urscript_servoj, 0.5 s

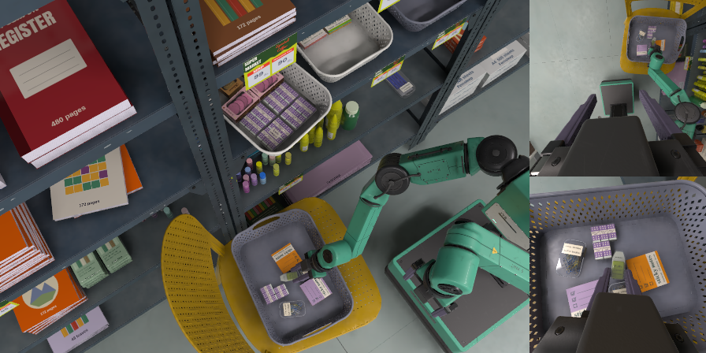R joints 63 35 -123 61 37 -30 102, 573 -311 486, 46 -20 -87, -39 -92 0, 26. L joints 134 -12 -95 36 129 -115 55, 455 -43 1067, 0 0 -100, 0 -100 0, 80. Torso joints 575. Camera 802 -51 2200, -18 -32 -93, -83 55 -3
servoj([1.1003, 0.6191, -2.1504, 1.0681, 0.6459, -0.5268, 1.7750]) # right
rq_move(173) # right
servoj([2.3336, -0.2154, -1.6569, 0.6222, 2.2429, -2.0131, 0.9601]) # left
rq_move(0) # left
set_torso([0.575])

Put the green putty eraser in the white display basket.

servoj([1.4185, 0.8765, -2.1111, 1.4413, 0.9700, -0.7110, 1.4161]) # right
rq_move(198) # right
servoj([2.3338, -0.2141, -1.6572, 0.6240, 2.2432, -2.0124, 0.9602]) # left
